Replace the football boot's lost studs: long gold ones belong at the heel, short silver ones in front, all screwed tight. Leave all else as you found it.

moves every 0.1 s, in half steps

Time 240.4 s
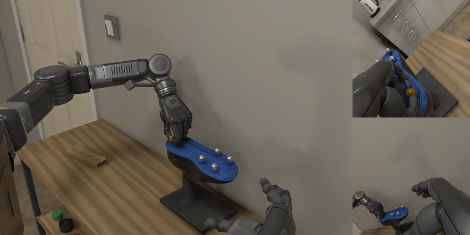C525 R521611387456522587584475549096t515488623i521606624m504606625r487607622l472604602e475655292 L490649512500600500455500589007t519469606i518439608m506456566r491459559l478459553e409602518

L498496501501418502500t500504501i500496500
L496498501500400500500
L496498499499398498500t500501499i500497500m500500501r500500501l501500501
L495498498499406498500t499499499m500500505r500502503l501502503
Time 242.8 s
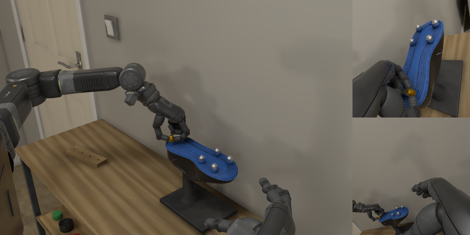C525 R521611387456522587584475549096t515488623i521606624m504606625r487607622l472604602e475655292 L489649513500600499402500517005t518468606i518440606m506456572r490460565l479461559e388604519

L501498497500570500500m500500497r500500497e533492503
L503498497500592500500t501491496i501508497m500500497r500500497l501500498
L502498495502606499500m500500497l501500498
L502498495501604497500m500500497r500500497l500500498e587494494
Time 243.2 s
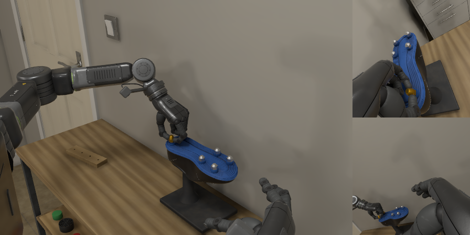C525 R521611387456522587584475549096t515488623i521606624m504606625r487607622l472604602e475655292 L489649513500600500427500568004t518467606i518440607m507456569r490460561l479461556e398603519

L501498496499590498500t500492497i501506497m500500497r500500497l500500498
L501498496500564500500t500494497m500500497l500500498
Lt500495498i501504498m500500497r500499498l500499498
L499498496501510502500l500499498
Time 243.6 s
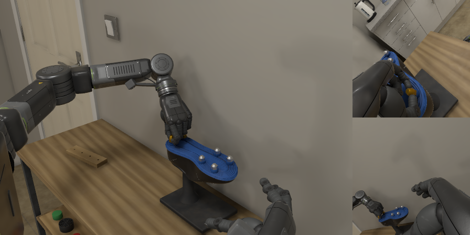C525 R521611387456522587584475549096t515488623i521606624m504606625r487607622l472604602e475655292 L490649512501600499465501594004t518467606i518441607m507456565r490460558l479460553e410602518

Lt499496498i500503499m500499498
Lm500499499r499499499l500499499
Lt500498499i500502499
L499498498502498499500t500499500i500501500m500501501r500499500
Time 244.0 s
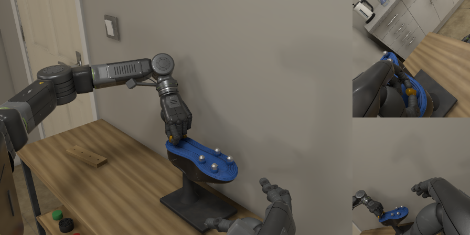C525 R521611387456522587584475549096t515488623i521606624m504606625r487607622l472604602e475655292 L489649512500600499465501594004t518467606i518440607m507455563r490459557l478459552e411602518

L499498498502494499500t500501500i500499500r501501501l500501501
L499496498500484500500t500502500
L499496498500470500500t500502500i500498499
L499496498500440500500t500503501i500497500
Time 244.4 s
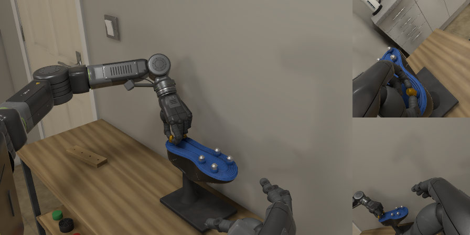C525 R521611387456522587584475549096t515488623i521606624m504606625r487607622l472604602e475655292 L490649512500600500451500587007t518469607i518439607m507456564r491460558l478460552e408602518

L497498499500412500500t500503501i500497500
L496498499500398500500t500503500
L496498499500398500500t500501499i500498500
L497498499499410498500m500500505r499500503l501501503
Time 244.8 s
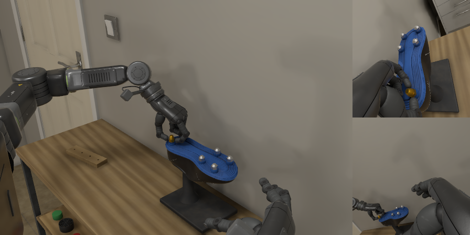C525 R521611387456522587584475549096t515488623i521606624m504606625r487607622l472604602e475655292 L489649513499600500407499537011t518472607i518436607m507456564r491460558l478460553e393603519

L499498498499426498500m500500506r499500504l501501504
L499498498499452498500m500500506r500501504l500500503
Li499500500m500500505r500499504l500500502
L499498498500494500500m500500504r500499504l500500502
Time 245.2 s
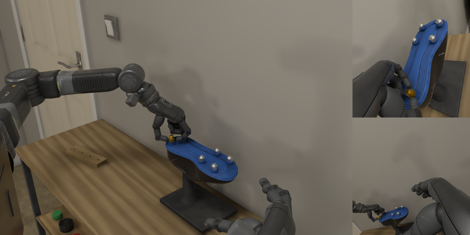C525 R521611387456522587584475549096t515488623i521606624m504606625r487607622l472604602e475655292 L489649513501600499401501510011t518472606i518435607m507457572r490460563l478461556e388604519

L499498498r500499503l501501502
Lr500500502l500500502
Lt499495500i500504501l500500502
L499496498500504500500
Li501504500
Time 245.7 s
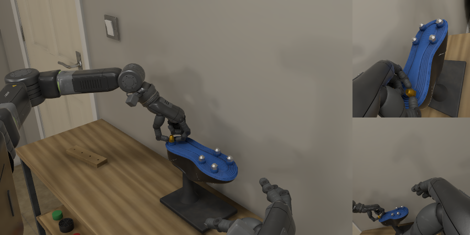C525 R521611387456522587584475549096t515488623i521606624m504606625r487607622l472604602e475655292 L489649513500600499401500510007t517469607i518438608m507457574r490460566l478461559e388604519

L499498498502506499500t500502499i500501499
L499498498502506499500t501499498i501503498r500500499l501500499
L499498498500508500500t501495497i501505497m500500497r500500497l501500497
L499498498500520500500t501491497i502508496
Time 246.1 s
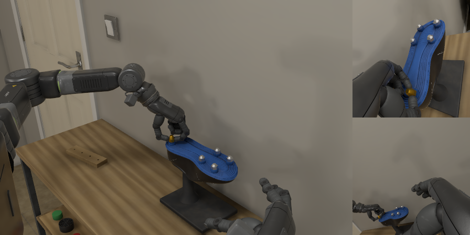C525 R521611387456522587584475549096t515488623i521606624m504606625r487607622l472604602e475655292 L489649513501600500401501515005t518468605i519440607m507457573r490460565l479461558e388604519

L501498496500552500500i501507497m500500497r500500497l501500497e522492503
L501498496500578500500t500492497i501509496m500500497r500500497l501500497
L501498496500598500500m500500497
L501498496500608500500i501508497m500500497r500500497l500500498e584492498
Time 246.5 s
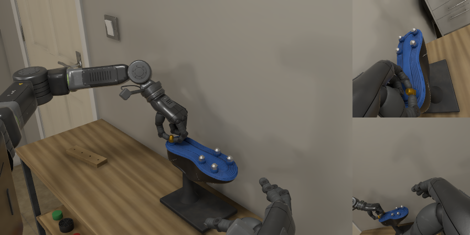C525 R521611387456522587584475549096t515488623i521606624m504606625r487607622l472604602e475655292 L489649513500600500419500558004t518467606i518440607m507456569r491460561l480461555e395603519

L501498496500602500500t500494498i501507497m500500497r500500497l500500498
L500498494502584499500t500496498i501506497m500500497
L501498496502552499500i501505498m500500497r499499498l500499498
L499498496t500498499i501504499
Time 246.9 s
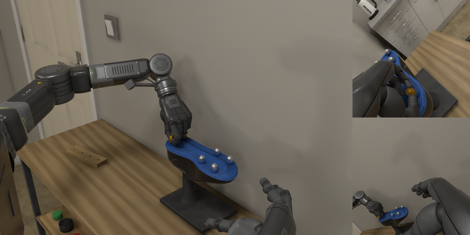C525 R521611387456522587584475549096t515488623i521606624m504606625r487607622l472604602e475655292 L489649512500600499463501593004t518467606i518440608m507456565r490460558l479461553e410602518

L499498496500506500500i501503499m500499499
Lt500499499m500499501r500498500l500499500
Li500502499m500500502r500499501l500499502
Lt500500499i500501499m500500501r500500501l500500501
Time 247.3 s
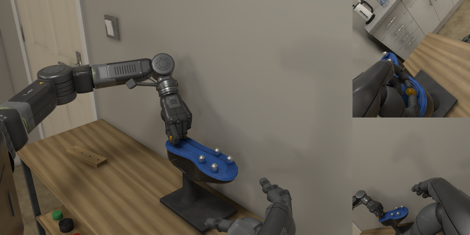C525 R521611387456522587584475549096t515488623i521606624m504606625r487607622l472604602e475655292 L490649512500600499466501594004t518467606i519440608m507456565r490458558l479459552e411602518

L499498496502496499500t500499500i500501500m500500499r500501500l500501500
L499498496502492499500t500501500i500499500r500501499
L497496499500482500500t500502500i500498500
L497494499500462500500t500503500i500497500
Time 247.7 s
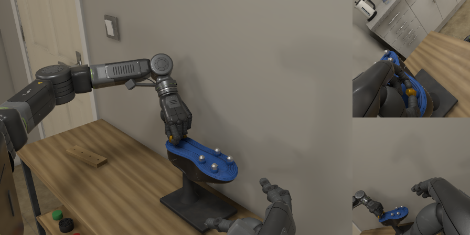C525 R521611387456522587584475549096t515488623i521606624m504606625r487607622l472604602e475655292 L490649512500600499461501592006t518468606i518439608m507456564r490459558l478460552e409602518

L498496501501430502500t500503500i500497500
L498498501500406500500t500503500i500496500m500501501r500500501
L496500499500398500500t500501500i499497500m500501504r500500502l500500503
L496498499501400497500m500500506r500501506
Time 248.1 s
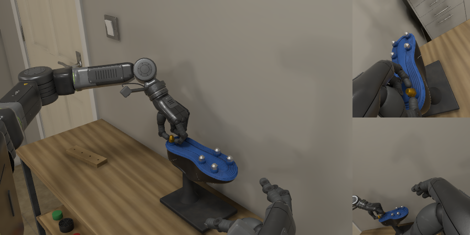C525 R521611387456522587584475549096t515488623i521606624m504606625r487607622l472604602e475655292 L489649513499600500417499556011t518472606i518435608m507457566r490459559l478460553e395603519

L497498499501412497500m500500506
L499496498499432498500m499500506r500500504l501500502
L501496497499462498500r500500502
L501496497500484500500r500500502l500500502
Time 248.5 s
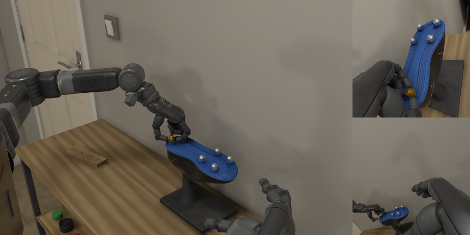C525 R521611387456522587584475549096t515488623i521606624m504606625r487607622l472604602e475655292 L489649513501600500401501512011t518471606i517434608m506457573r490460564l479460556e388604519

L499498498r500500502l500500502
L499498498500500500500
Ll500500502
Li500501500l501501502
L499498498500502500500t500495500i501505500
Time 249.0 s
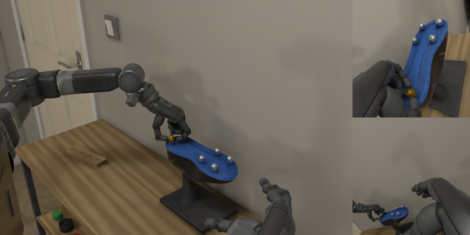C525 R521611387456522587584475549096t515488623i521606624m504606625r487607622l472604602e475655292 L489649513501600500401501510011t518471606i517435608m506457574r490460566l479461559e388604519

hold
L499498498500504500500
L499498496500506500500t500501500i500501499
L499498496500508500500t500499498i500503498m500500499r500500498l500499498
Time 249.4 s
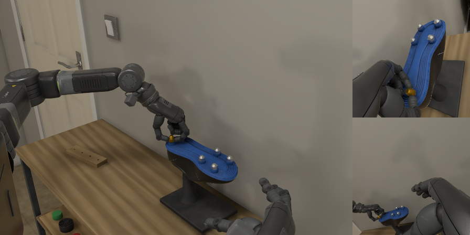C525 R521611387456522587584475549096t515488623i521606624m504606625r487607622l472604602e475655292 L489649513501600500401501514006t518468606i518439608m506457574r490460566l479461560e388604519

L501498497501508502500t501495497i501506497m501500497r500500497l500500497
L501498497501528502500t501491496i501509496l501500497
L501498497500560500500i501507497m500500497r500500497l501500497e527492503
L501498496500586500500t500491497i501508497m500500497r500500497
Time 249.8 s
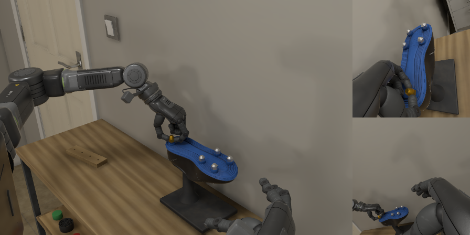C525 R521611387456522587584475549096t515488623i521606624m504606625r487607622l472604602e475655292 L489649513500600500409500541003t518467606i518440607m506457570r490460562l479461556e390603519

L501498496500602500500t500492497m500500497l500500498
L501498496499608498500t500493497i501507496m500500497r500500497l500500498e585492495
L501498496499598498500t500495498i501506497m500500497l500500498
L501498496502576499500t500496498i501505497m500500497r500499497l500499498
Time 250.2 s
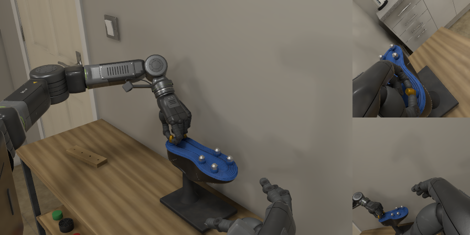C525 R521611387456522587584475549096t515488623i521606624m504606625r487607622l472604602e475655292 L489649512500600499455501589003t518467606i518440608m507457566r490460559l479461553e405602519

L501498496502542499500t500497499i501504498m500500497l500499498
Lt500498499m500499498
Li501503499m500499500r499498499l500499500
Lm500499501r499498500
Lt499499499i500502499m500500502
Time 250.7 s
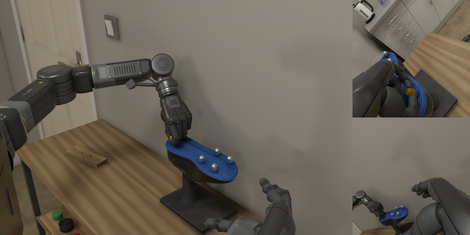C525 R521611387456522587584475549096t515488623i521606624m504606625r487607622l472604602e475655292 L489649512500600499466501594004t518467606i519440608m507456565r490458558l478459552e411602518

Lt500499500i500501500m500500501r500500501
L499498496500498500500t500501500i499500500m500500499r501501500l500501500
L499496498500490500500i500499500
L499494498500478500500t500502500i500498500
L497494499500452500500t500502500i500497499
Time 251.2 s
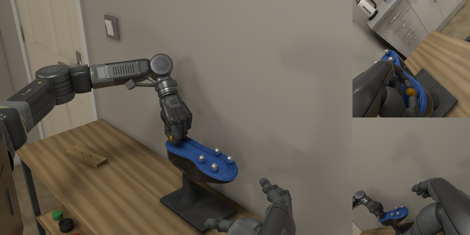C525 R521611387456522587584475549096t515488623i521606624m504606625r487607622l472604602e475655292 L490649512500600499459501591006t518469606i518439608m507456564r491459558l478460552e409602518

L497496499501420502500t500503500i500496500
L496500501500402500500t500503500
L496500499502398499500
L496500499501404497500t500501500m500501502r500501502l501500501
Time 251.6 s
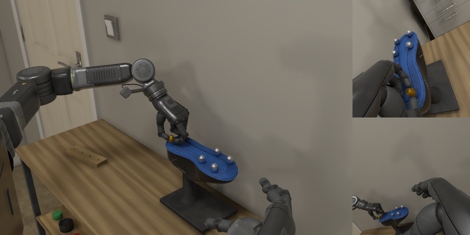C525 R521611387456522587584475549096t515488623i521606624m504606625r487607622l472604602e475655292 L489649513499600500414499551012t518472606i518435608m507456564r491459558l478460552e394603519

L497496499499418498500t500499500m500501506r499500503l501501504
L499496498499440498500i499499500m500500506r499501504l500501503
L501496497499468498500m500500506
Lt499500500m500500505r500500502l500500502
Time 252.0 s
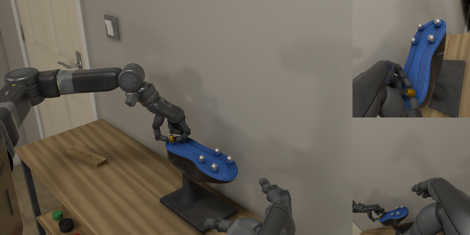C525 R521611387456522587584475549096t515488623i521606624m504606625r487607622l472604602e475655292 L489649513501600500401501511011t518471606i517435608m507456570r490460562l478461556e387603519

Lr500500502
Lr500500502
Lt500498500i500502500r500500503l501500503
L499498498501502502500t500495500i500505500
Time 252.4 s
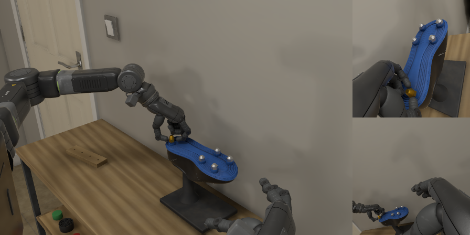C525 R521611387456522587584475549096t515488623i521606624m504606625r487607622l472604602e475655292 L489649513501600499401501510010t517471606i517435608m507457574r490460565l479461559e387603519

L499498498501504502500r500500502l500500502
L499498498500506500500t500499499i500502499
L499498498500506500500t501497498i501503498m500500498r500500498l500500498
L499498498500506500500t501493496i501506496m500500497r500500497
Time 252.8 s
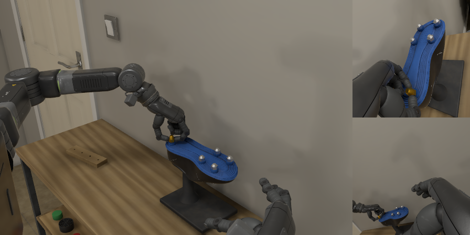C525 R521611387456522587584475549096t515488623i521606624m504606625r487607622l472604602e475655292 L489649513500600500401500514005t518467606i518439607m507457573r490460565l479461559e388603519

L501496497500512500500t501492497m500500497l501499497
L501496497500538500500t500492497i501507497m500500497r500500497l501499497
L501496496500568500500m500500497r500500497
L502498495500592500500t500492497i501508497m500500497l500500498
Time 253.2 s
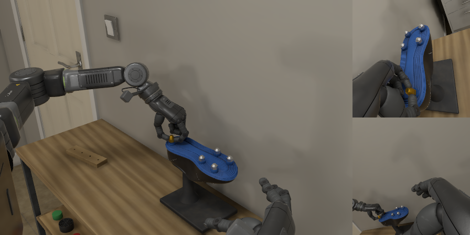C525 R521611387456522587584475549096t515488623i521606624m504606625r487607622l472604602e475655292 L489649513500600499411500545003t518466606i518439607m507457569r490460561l479460555e391603519

L502498495500606500500m500500497r500500497l500500498
L502498495501606497500m500500497l500500498
L500498494501592497500t500493497i501507497m500500497r500499497l500499498e584494491
L500498494500566500500t500494497i501506497m500500497l500499498
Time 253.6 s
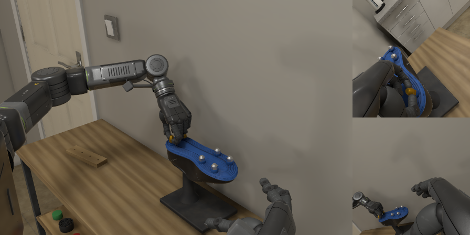C525 R521611387456522587584475549096t515488623i521606624m504606625r487607622l472604602e475655292 L489649513501600499458501591003t518466606i518440608m507457565r490460558l479460553e406604518

L499498496501534502500t500495498i501505498m500499498r500499498l500499498
L499498496t500496498i501504498r500499498
Li500503498m500499499l500499499
Lt500497498r499498500
Lt500497499i500502499m500499500r500499500
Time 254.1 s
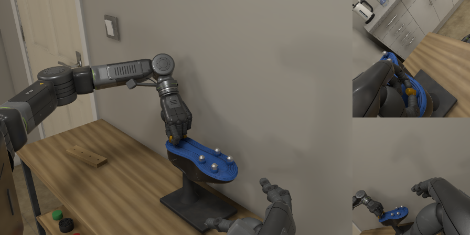C525 R521611387456522587584475549096t515488623i521606624m504606625r487607622l472604602e475655292 L489649512500600499466501594004t518467606i518440607m507455563r490458556l478458551e411603518

L499498496502498499500t500499500i500501500m500500501
L499498496502496499500t500501500i500499500r500501500l500501500
L499496498500486500500t500501500m500501500r500501500
L497494499500472500500t500502500i500498500
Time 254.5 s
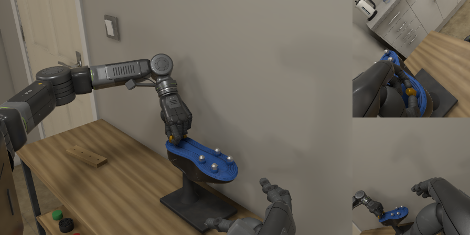C525 R521611387456522587584475549096t515488623i521606624m504606625r487607622l472604602e475655292 L490649512500600499460501592006t517468606i518439607m507456564r490459556l478459551e410603518

L497494499500444500500t500503501i500497500
L498496501500414500500t500504501i500497500
L496498501500398500500t500502500
L496498499500398500500i499498500m500500503r500501502l501500501
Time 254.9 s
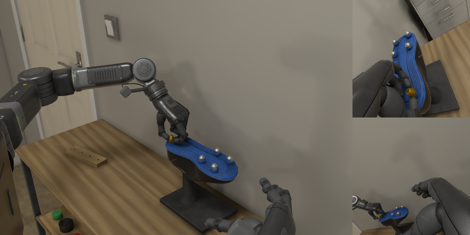C525 R521611387456522587584475549096t515488623i521606624m504606625r487607622l472604602e475655292 L489649513499600500416500554011t517472607i518436607m507456563r490459556l478459551e397604519

L497498499501408497500m500500506r500501504l501501505
L497498499501422497500m500501507
L499498498499448498500m500500506r500500506l500501503
Lm500500505l501502503
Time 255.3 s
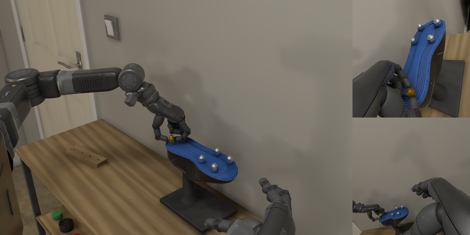C525 R521611387456522587584475549096t515488623i521606624m504606625r487607622l472604602e475655292 L489649513501600500401501511011t517472607i517435607m507457571r490460562l478460556e388604519

L499498498500494500500r500500504l501501503
hold
Lr500500502
Lt500496500i500504501l500500501
L499498498500502500500t500495500
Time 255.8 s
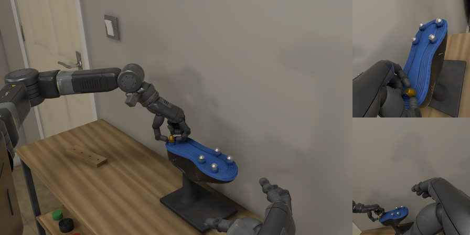C525 R521611387456522587584475549096t515488623i521606624m504606625r487607622l472604602e475655292 L489649513501600500401501510010t517471607i517435608m507457574r490460566l479461559e387604519

L499498498500504500500t500496500i500502500
L501498496500506500500t500498499i500502498r500500499
L501496496500506500500t501495497i501505497m500500497r500500497l500499498
L501496496500508500500t501492496i502508496l501500497
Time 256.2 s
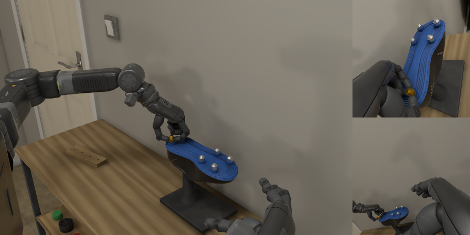C525 R521611387456522587584475549096t515488623i521606624m504606625r487607622l472604602e475655292 L489649513501600500401501514004t517467606i518439607m507457573r490460565l479461559e388604519

L501496497500518500500t501492496m500500497r500500497l501500497
L501496496500548500500t500492496i501508497m500500497r500500497l501499497
L502498495500576500500m500500497l500500498e542492504
L502498495500596500500m500500497r500500497l500500498
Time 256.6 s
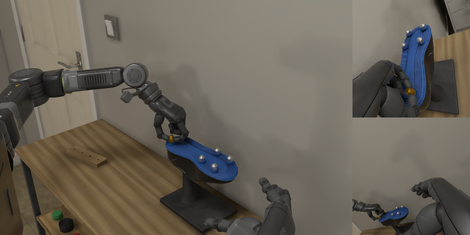C525 R521611387456522587584475549096t515488623i521606624m504606625r487607622l472604602e475655292 L489649513500600499409500542003t518466606i518440607m507456569r491460561l479460555e392604519

L502498495502606499500t501492497m500500497r499500497l500500498
L500498494502602499500t501493497i501506497m500500497l500499498
L500498494500588500500t501494498i501505498m500500497r500499497l500499498
L500498494500556500500t500495498i501504498m500500497r500499498
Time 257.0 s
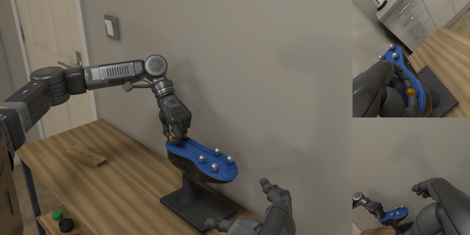C525 R521611387456522587584475549096t515488623i521606624m504606625r487607622l472604602e475655292 L489649512500600499456501590003t518467606i518440607m507456565r490460558l479460553e407603518

L499498496500526500500t500496498i501503498m500499498l500499499
Li500502499r500499499
Lt500497499m500499500r500498500
Li500502499m500500502l500500501
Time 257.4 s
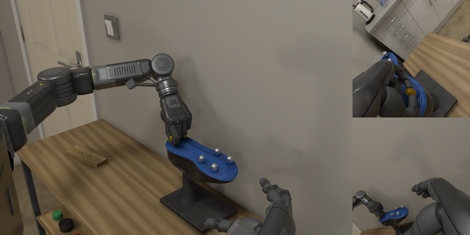C525 R521611387456522587584475549096t515488623i521606624m504606625r487607622l472604602e475655292 L489649512500600499466501594004t518467607i518440607m507455564r490457557l478459552e411604518

Lt500498499i500501499m500500501r500500501
L499498496503496501500t500499500i500501500m500500499r500501500l501500500
L499496496502492499500t500501500i500499500m500500499l500500499
L499494496500484500500t500501500i500498500m500500499
L499494498500466500500t500502500i500497500
